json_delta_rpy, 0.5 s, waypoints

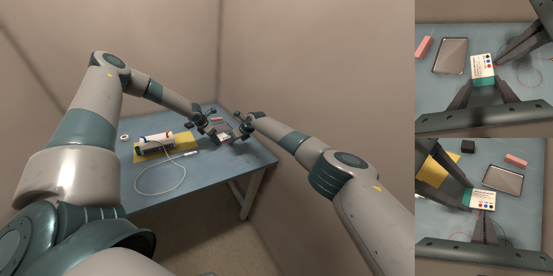R 736 297 21, 20 49 -85, 92 -38 0, 4. L 704 379 24, 47 -20 -86, -39 -92 0, 65. Camera 128 51 551, 65 44 -61, 56 -83 0

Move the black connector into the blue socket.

{"right": {"position": {"x": 2.0, "y": 4.5, "z": -1.0}}, "left": {"position": {"x": -0.2, "y": 0.1, "z": -0.1}, "grip": 0.46}}
